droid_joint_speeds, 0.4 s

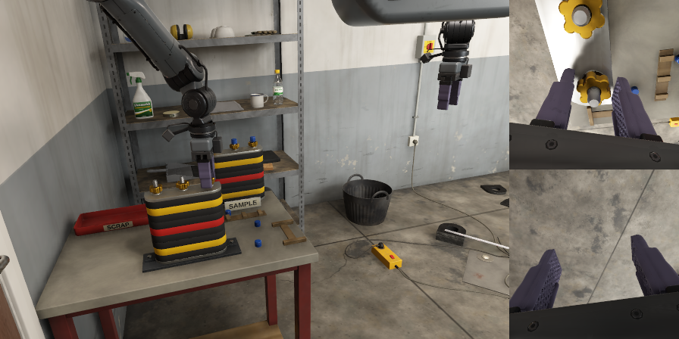R joints 99 60 -122 124 -67 -10 -71, 360 -300 348, 0 0 -100, 65 -76 0, 76. L joints -4 89 -48 120 -42 -24 12, 206 437 220, 0 0 -100, 99 -13 0, 42. Torso joints 693. Base. Camera -668 359 573, 93 -5 -36, -7 -100 -5

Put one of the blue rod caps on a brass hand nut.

[0.00, 0.00, 0.00, 0.00, 0.00, 0.00, 0.00, 0.19, 0.02, 0.10, 0.02, 0.11, -0.03, 0.02, 0.08, 0.56, 0.000, 0.000, 0.000, 0.000]
